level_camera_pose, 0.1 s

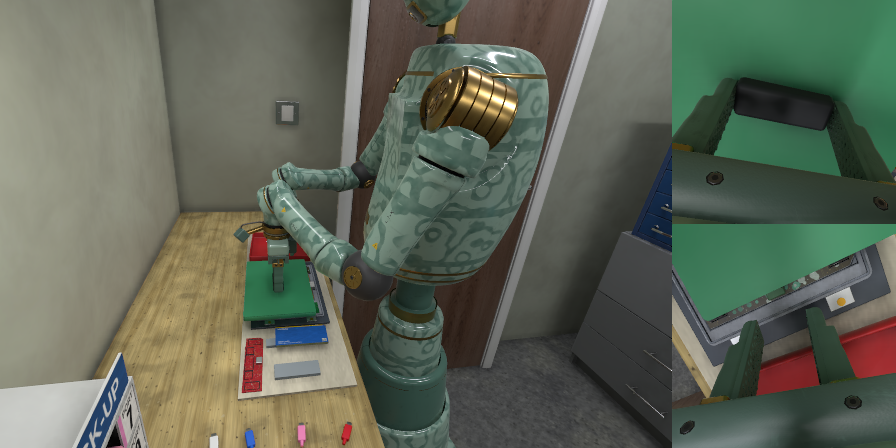R -119 487 901, 0 96 -29, -100 1 1, 34. L -116 483 749, 0 100 0, -20 0 98, 69. Base. Camera 549, 3 40 92, 100 -6 0
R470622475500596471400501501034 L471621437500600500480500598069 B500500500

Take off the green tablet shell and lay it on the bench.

R471621469494597478405501532034 L463621426500600500480500598061
